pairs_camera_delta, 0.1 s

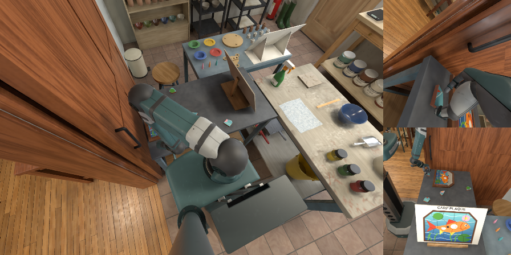R -175 117 1003, 6 7 100, -99 -14 7, 25, tips 15 18 125, 15 72 125, 6 43 69. Base. Camera 986, 0 -43 -90

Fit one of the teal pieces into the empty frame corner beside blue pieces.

position x=-1 y=-4 z=-4 rotation rx=-10.1 ry=+2.8 rz=+13.0 grip=+8 thumb thumb_x=+0 thumb_y=-5 thumb_z=+0 index index_x=+0 index_y=+7 index_z=+0 middle middle_x=+0 middle_y=+0 middle_z=+3 | base forward=+0 left=+0 turn_left=+0.0
